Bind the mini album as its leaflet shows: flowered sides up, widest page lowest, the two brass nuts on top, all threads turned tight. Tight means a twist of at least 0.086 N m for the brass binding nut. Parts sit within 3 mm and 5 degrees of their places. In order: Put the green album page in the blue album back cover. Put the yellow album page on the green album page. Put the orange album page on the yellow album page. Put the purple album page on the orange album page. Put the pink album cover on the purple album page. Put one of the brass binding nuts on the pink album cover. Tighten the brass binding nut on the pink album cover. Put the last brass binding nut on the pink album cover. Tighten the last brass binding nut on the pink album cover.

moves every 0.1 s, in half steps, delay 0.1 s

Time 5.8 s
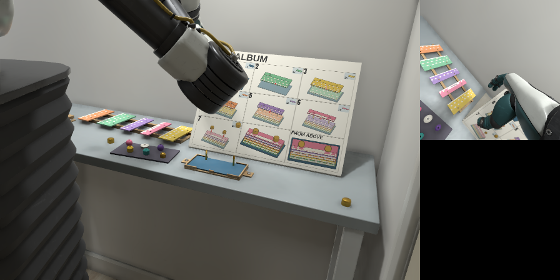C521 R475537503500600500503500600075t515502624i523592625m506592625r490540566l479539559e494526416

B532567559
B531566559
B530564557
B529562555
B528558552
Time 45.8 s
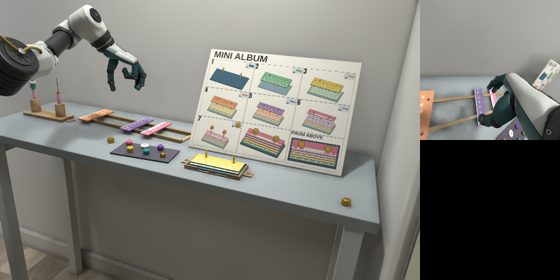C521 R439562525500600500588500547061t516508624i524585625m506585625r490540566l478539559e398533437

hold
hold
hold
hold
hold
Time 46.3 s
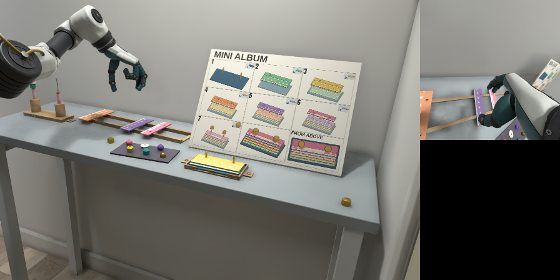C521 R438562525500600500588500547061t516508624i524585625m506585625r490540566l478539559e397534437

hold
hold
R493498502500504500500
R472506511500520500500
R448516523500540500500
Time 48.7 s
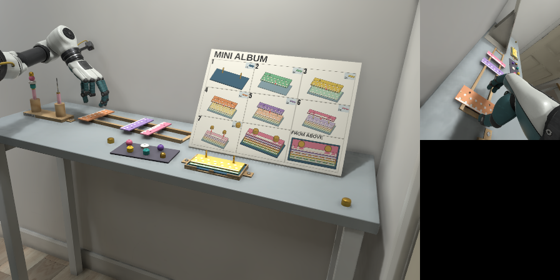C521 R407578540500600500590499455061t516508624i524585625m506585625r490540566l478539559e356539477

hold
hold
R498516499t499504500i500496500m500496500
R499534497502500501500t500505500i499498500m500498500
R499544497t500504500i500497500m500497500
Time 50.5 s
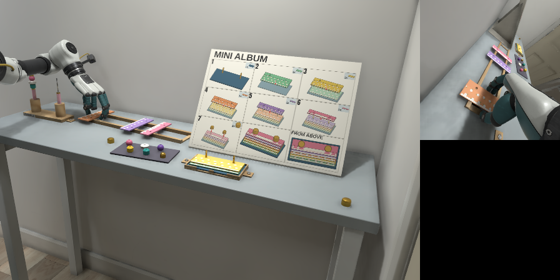C521 R407590540500600500590500455047t515515624i524578626m506578625r490540566l478539559e356539476

Rt500504500i500495500m500495500
Rt500499500i500495500m500495500
Rt500504499i500499499m500499499
Rt501510498i500497499m500498499r500500498l501500499
Rt501517497i499496499m500496498r500500497l501500497
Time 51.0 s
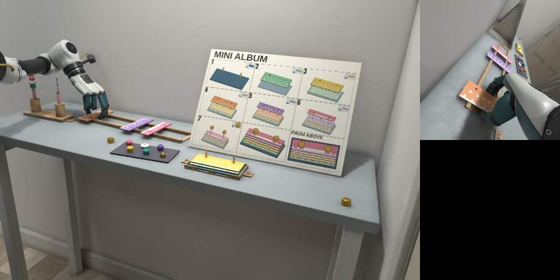C521 R407590540500600500590500455042t515516625i524573626m506573626r490540566l478539559e356539476

Ri499494499m500494498
Ri499492499m500493498r500500497
Rm500492498r500500497l500500498
Rl500500498
Rr500500497l500501498
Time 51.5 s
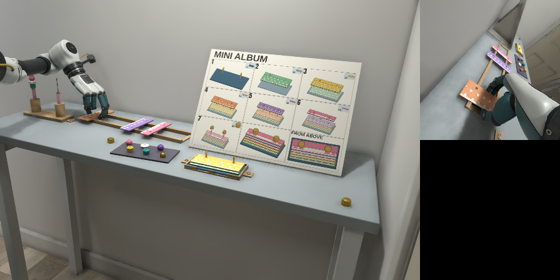C521 R407590540500600500590500455040t515519624i524574625m506574625r490540561l479539555e356539476

hold
Rr500501497l500501498
R498482499500498500500
R498458499500494500500
R505434493500482500500r499501498l500501498
R518418488500466500500
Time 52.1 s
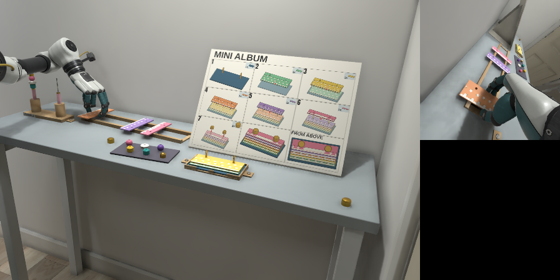C521 R407587541500600500590500457040t515519624i524574625m506574625r491541558l479541553e356540476

R537424476500454500500
R560446465500450500500
R567474459500454500500r500502499
R560488465501462498500
R538494478501474498500
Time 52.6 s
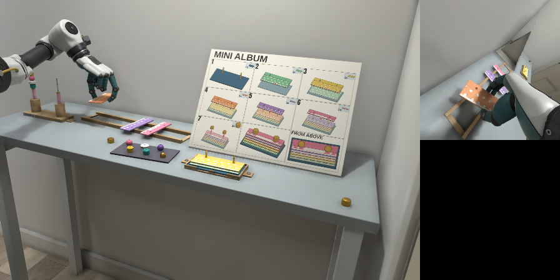C521 R418573535500600500600500490040t515519624i524574625m506574625r490542556l478542551e366544463

R517494489
hold
hold
hold
B500500499
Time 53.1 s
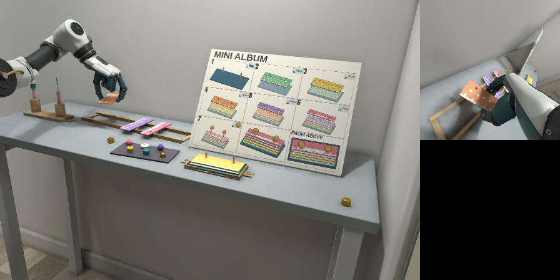C521 R423573532500600500600500502040t515519624i524574625m506574625r490543556l478542551e371545458

B499494493
B498485482
B496474469
B495466459
R504500495 B494460452
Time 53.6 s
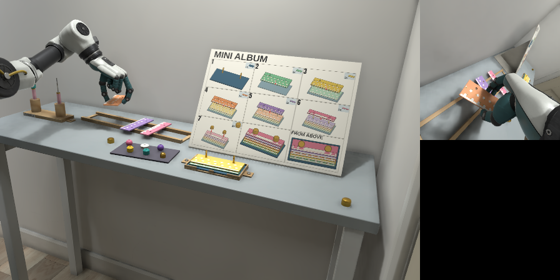C521 R436572522501600500600499495040t515519624i524574625m506574625r490543555l478542551e383545449

B493459450
B493460452
R491492501500500500500 B494465457
B496474468
B497483480
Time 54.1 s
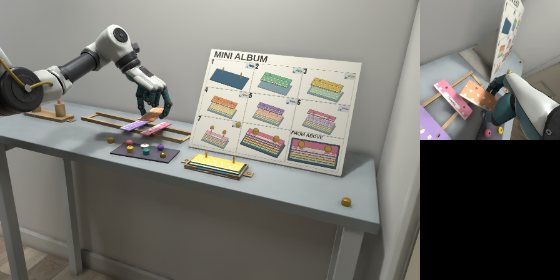C521 R467573493500600500598500480040t515519624i524574625m506574625r490543556l478542551e399545432

hold
hold
hold
hold
hold
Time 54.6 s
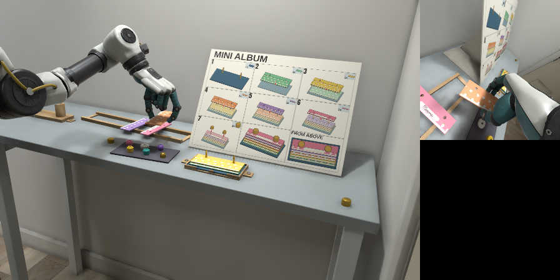C521 R471572486500600500597500477040t515519624i524574625m506574625r490543555l478542551e403545427

hold
hold
hold
hold
R519500479500478500500
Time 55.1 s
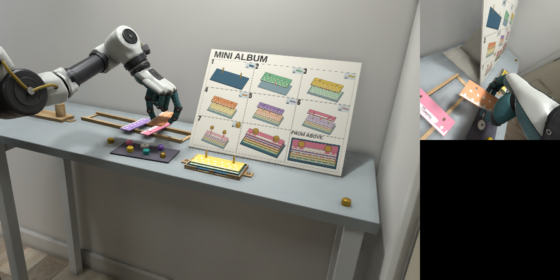C521 R472573486500600500597500477040t515519624i524574625m506574625r490543556l478542551e404545427

R542502458501456498500
R560504439501440498500
R560504438500436500500
R560504438500434500500
R557502441500434500500
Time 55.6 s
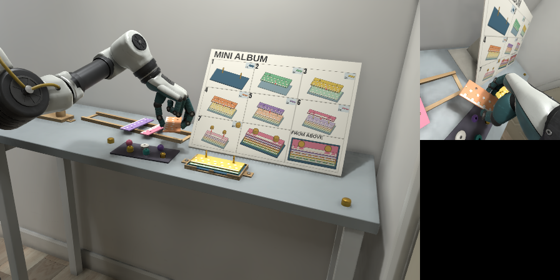C521 R484575475500600500599500517040t515519624i524574625m506574625r490543555l478542551e419538399

R557502441500434500500
R559502441500432500500
R559504441502434501500
R559504441502436501500
R554502448502444501500
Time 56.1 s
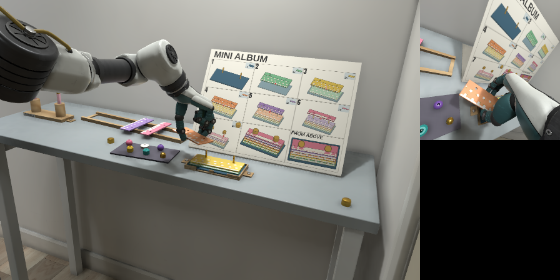C521 R497576462500600499578501562040t515519624i524574625m506574625r490543555l478542551e434516379

R547498456501452498500
R540500462501458498500
R535510464501462498500
R529524470500464500500
R514524482500474500500
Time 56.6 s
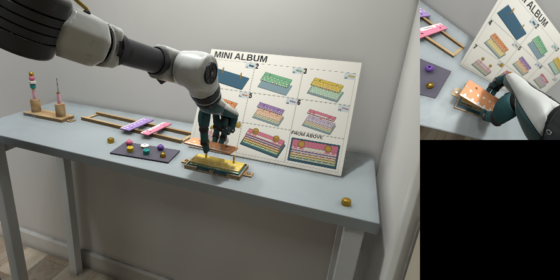C521 R509578451501600500547500588040t515519624i524574625m506574625r490543555l478542551e440504379

R502512494
hold
R496496500
R496496500500500500500
hold
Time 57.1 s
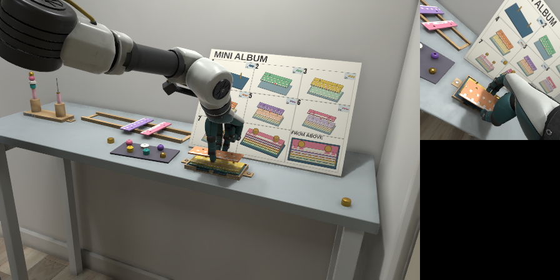C521 R511582448501600500537500593040t515519624i524574625m506574625r490543555l478542551e440508383

hold
hold
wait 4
R496494500
hold
hold
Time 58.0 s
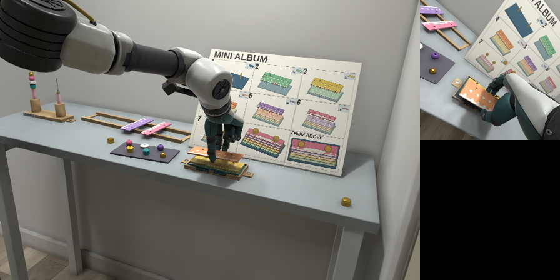C521 R511582448500600500537500593040t515519624i524574625m506574625r490543555l478542551e440508383

hold
R501496513499500502500
R507498526501500503500
R508500535500500504500
R506502528501498503500
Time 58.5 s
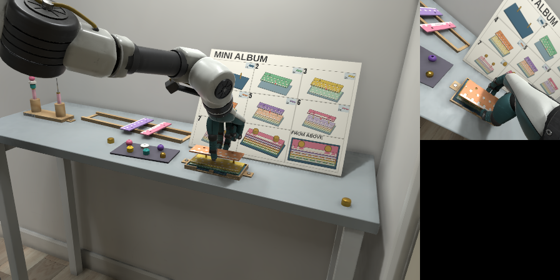C521 R512582451499600501537500593040t515519624i524574625m506574625r490543555l478542551e439511387

R502502518
R498504506500500500500
R496502500
R496502499
R496502499
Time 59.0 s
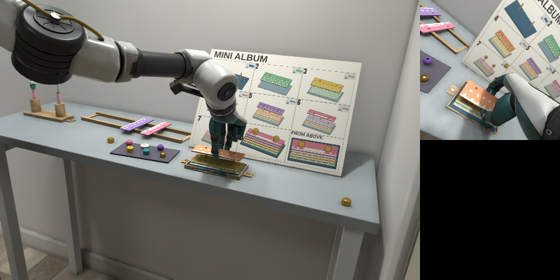C521 R513584455498600501536500593040t515519624i524574625m506574625r490543555l478542551e439515394

R496504499
hold
hold
hold
hold
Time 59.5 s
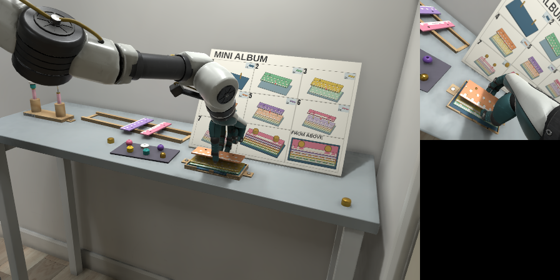C521 R513585455498600501536500593040t515519624i524574625m506574625r490543555l478542551e438515395

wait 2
R497500501
R497506501
R496510500
R496508499
hold
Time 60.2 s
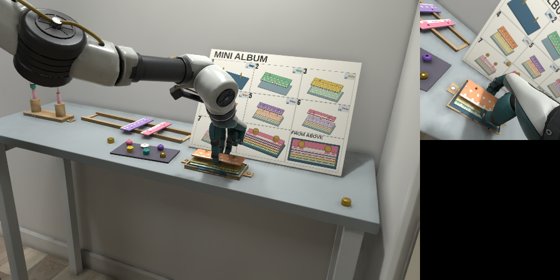C521 R513587455498600501536500593040t515519624i524574625m506574625r490543555l478542551e438516396

R496498500
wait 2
Rt501507499i500496499m500497499
Rt499500500i500499500m500499500
Rt500498500i500502500m500502500
Rt500496500i500505500m500504500
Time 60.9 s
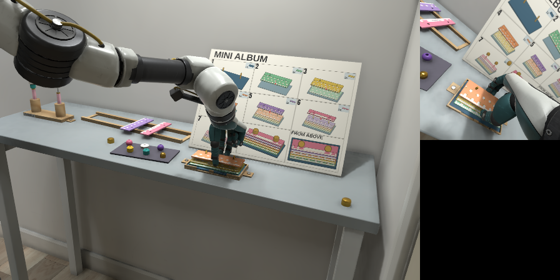C521 R513587455498600501536500593042t515517624i524574625m506574625r490543555l478542551e438517397

Rt500495500i500507500m500507500r500499502l500499501
Rr500496503l501497503
Rr500499505l501498505
Rt500499500m500501500r500499504
Rr500500507l500500503
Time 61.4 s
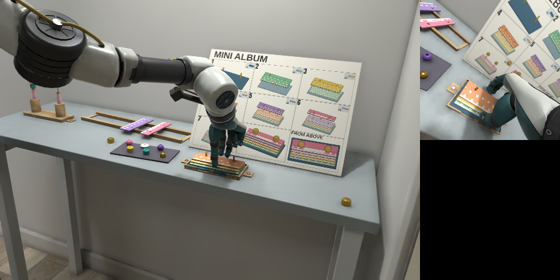C521 R513587455498600501536500593054t515512624i524581625m506581625r490541560l479539554e438517397

Rr500499505l500501503
Rl500500503
Rr500500502
hold
R496490499500502500500l500500501
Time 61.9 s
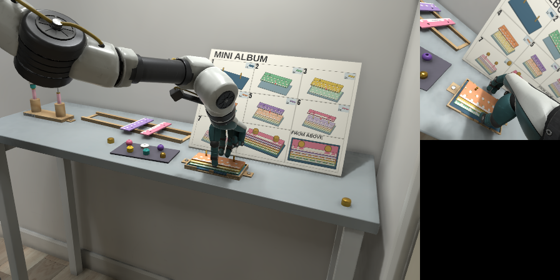C521 R513587455498600501536500593054t515512624i524581625m506581625r490540566l478539559e438517397

R496466500500508500500
R492440503500518500500
R476436517500528500500
R459450534500534500500
R444464551500540500500l501500500
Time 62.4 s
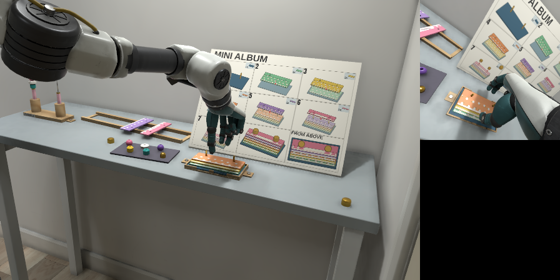C521 R511578456498600501548500588054t515512624i524581625m506581625r490540566l478539559e439512388

R433478562500544500500
R423490571500550500500
R419498576501554498500
R417496582501556498500
R416498584501556498500
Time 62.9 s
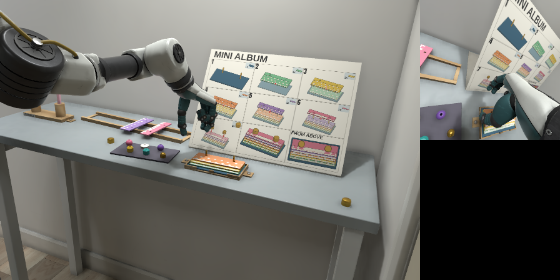C521 R492575474499600502581500558054t515512624i524581625m506581625r490540566l479539559e428529392

R414498585498556499500
R415498583498556499500
R412498584497556501500
R412500584497556501500
R412500584497556501500
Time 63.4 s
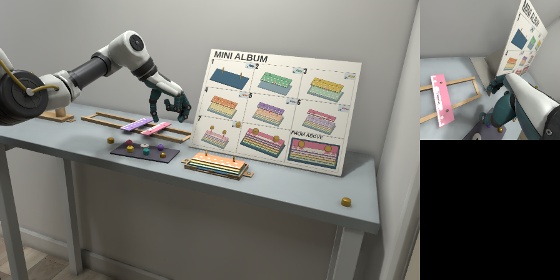C521 R472575495500600502599500514054t515512624i524581625m506581625r490540566l479539559e403545425

R413500582496556500500
R413498582496556500500
R415496581498554499500
R419498578500552500500
R436510559500542500500
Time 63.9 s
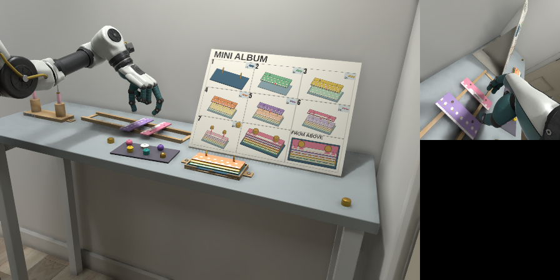C521 R451575515500600500595500468054t515512624i524581625m506581625r490540566l479539559e386538455

R458522537500530500500
R479520515
hold
R496498499500500500500
hold
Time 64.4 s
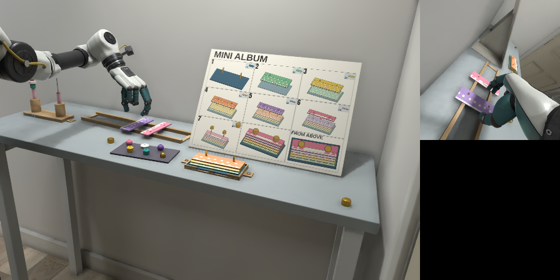C521 R446579520500600500590500455054t515512624i524581625m506581625r490540566l479539559e384533461

hold
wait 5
R501498498
hold
hold
hold
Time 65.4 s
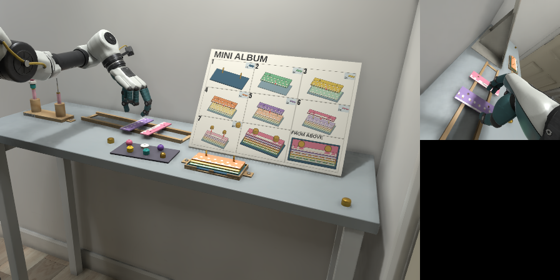C521 R446579520500600500590500455054t515512624i524581625m506581625r490540566l479539559e384533461

R497514501t500504500i500496500m500496500
R497534501t500505500i500498500m500498500r500500499
R497544501t500503500i500497500m500497500r500500499
R497540501t500505500i500498500m500498500
R498530499t500499500i500499500m500500501r500500501
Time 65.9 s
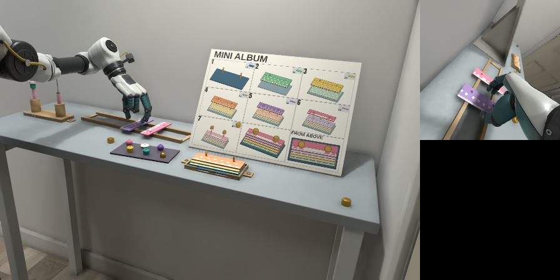C521 R446587521500600499590500455047t515516624i524578625m506578625r490540566l479539559e385533462

R498520499t500499500m500499500r500500501
R498508499t500499500
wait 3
Rm500501500
Rt500505500i500495500m500495500
hold
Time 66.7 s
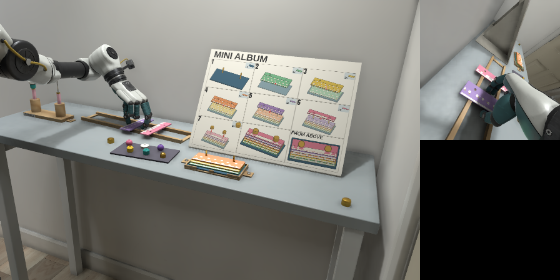C521 R446590521500600500590500455046t515516624i524578625m506578625r490540566l479539559e385532462

Ri500495500
Rt500504500i500495500m500495500
Rt500504500i500495500m500495500
Rt500499500i500495500
Rt500503499i500499499m500499499r500500499
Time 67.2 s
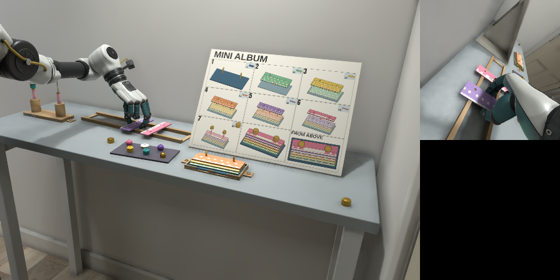C521 R446590521500600500590500455035t515520625i524571626m506571626r490540566l479539559e385532462

Rt501510498i499497499m500498499r500500497l500500498
Rt501517497i499496499m500496499
Ri499494499m500495498r500500497l501500497
Ri499492499m500493498r500500497
Ri499491498m500492497r500500497l501501498
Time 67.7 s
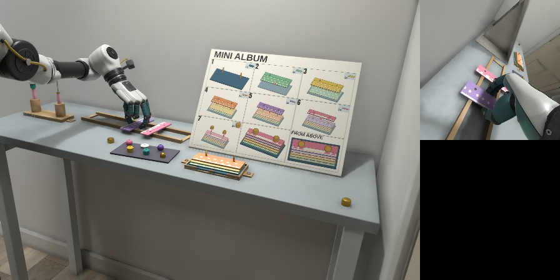C521 R446590521500600500590500455033t515523624i524571625m506571625r490540563l479539556e385532462

Rr500500497l500500498
Rr500500497l500500498
hold
R499492497i500493499r500501497l500501498
R500466496502494501500
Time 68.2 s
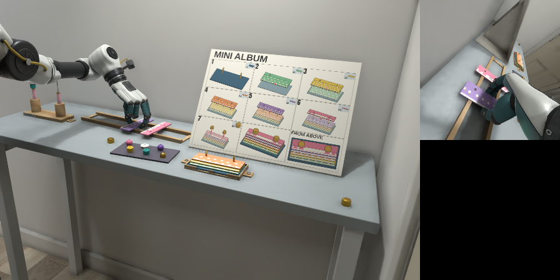C521 R446590521500600500590500455033t515522624i523570625m507570625r490540559l479540554e385532462

R505440491502484501500
R526434467500468500500m499493498r499501499l500501498
R551448440498454499500
R570470418498446499500
R577486412501444498500r500501499
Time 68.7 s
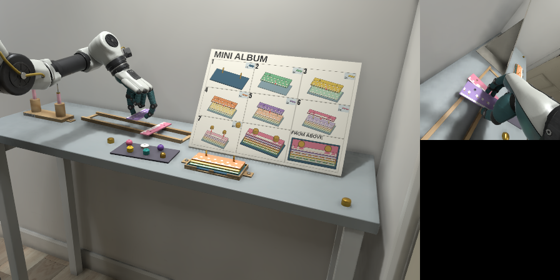C521 R453579513500600500597500478033t515522624i524570626m506570625r490541557l478541551e386539453

R579496411501444498500
R577496412500444500500
R579494411500444500500
R577494412500444500500
R578496410501444498500
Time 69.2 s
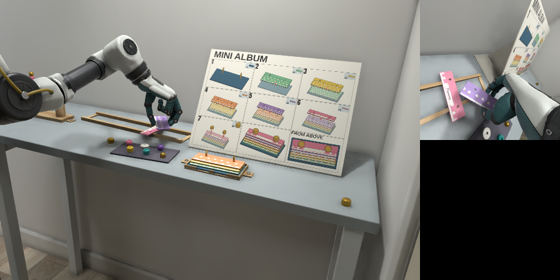C521 R473578491500600500597500525033t515522624i524570626m506570625r490542556l478541551e403546423

R578496410500444500500
R577496412500444500500
R579496412500444500500
R576496414502446501500
R575496417502450501500
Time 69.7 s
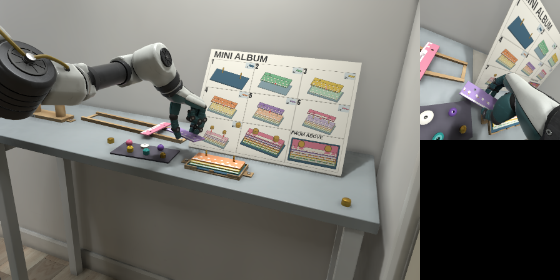C521 R494578468500600499571500570033t515522624i524570626m506570625r490542556l478541551e431522384

R569494426502454501500
R563496432500460500500
R553496439500464500500
R544510448500470500500
R531522463500474500500
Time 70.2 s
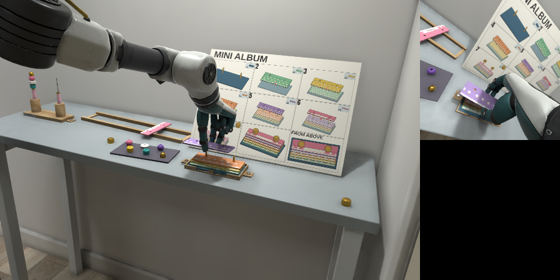C521 R508578452500600500546500589033t515522624i524570626m506570625r490542556l478541551e439506380

R514522482500484500500
R502508494
hold
hold
R496496499500500500500i498492498m500494499r500501499
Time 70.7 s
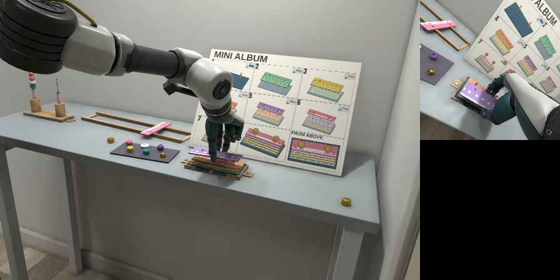C521 R511582449500600500537500593033t515522624i524570626m506570625r490542556l478541551e439509384

hold
R497496501
hold
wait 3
R496494500
hold
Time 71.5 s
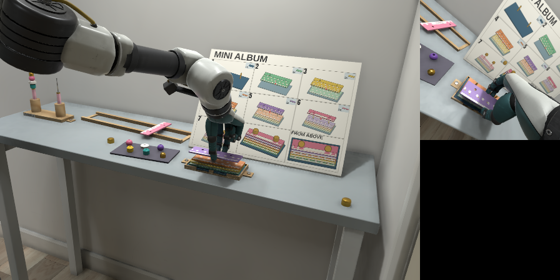C521 R511582449500600500537500593033t515522624i523570626m506570625r490543556l478541551e439509384

R496494500
R496496500
hold
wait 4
R501496513
R507496526
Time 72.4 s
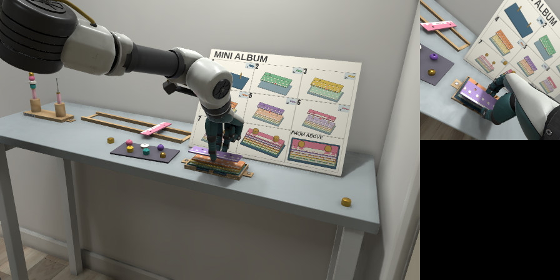C521 R511582449500600500537500593033t515522624i523570626m506570625r490543556l478541551e440509384

R509498533500498500500
R506500528
R502502518
R498502506
R496502499
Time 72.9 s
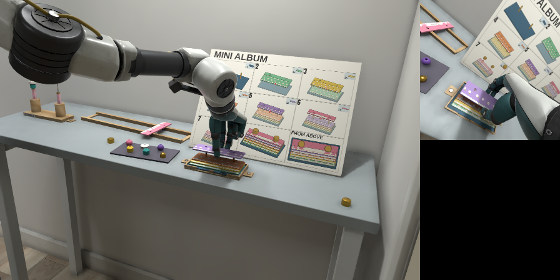C521 R513583455500600500536500593033t515522624i523570626m506570625r490543556l478541551e439514393

R496502499
R496504500
R496504500
hold
hold
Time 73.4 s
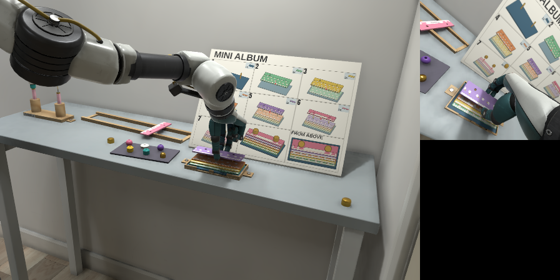C521 R513584455500600500536500593033t515522624i523570625m506570625r490543556l478541551e438516394

hold
hold
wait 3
R498502499
R498506499
R496506499
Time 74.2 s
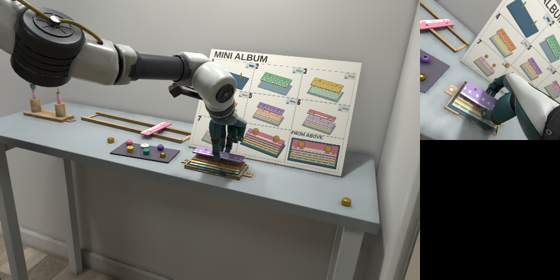C521 R513585455500600500536500593033t515522624i523570625m506570625r490543556l478541551e438516395

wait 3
Rt500507499i500496499m500497499
Rt500499500i500499500m500499500
Rt500498500i500502500m500502500
Rt500496500i500504500m500504500
Rt500494500i500507500m500507500r500499502l500499501
Rt500495500r500497503l500498505
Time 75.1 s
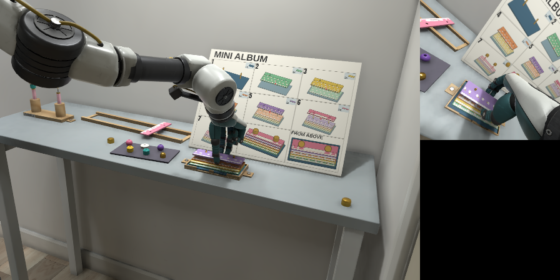C521 R513586455500600500536500593039t515519624i523573626m506574626r490543556l478541551e438516396

Rt500498500r500498506
Rr500499504
Rr500500503
Rr500500502l501500502
Rr500500502
Rr500500502
